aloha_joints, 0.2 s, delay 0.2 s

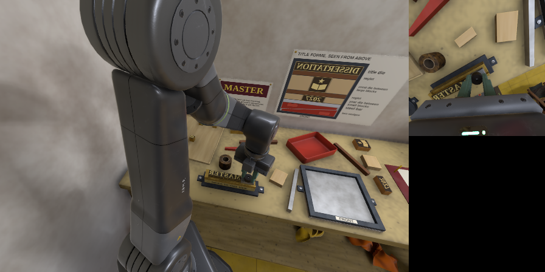R joints 63 20 109 0 51 2, 158 -345 69, 0 0 -100, -91 -42 0, 24. Torso joints 378. Camera -97 -40 604, 65 -34 -68, -46 -89 0
[1.107, 0.355, 1.898, -0.004, 0.884, 0.028, 0.22, 0.378]

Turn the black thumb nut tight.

[1.106, 0.356, 1.895, -0.005, 0.890, 0.987, 0.13, 0.378]
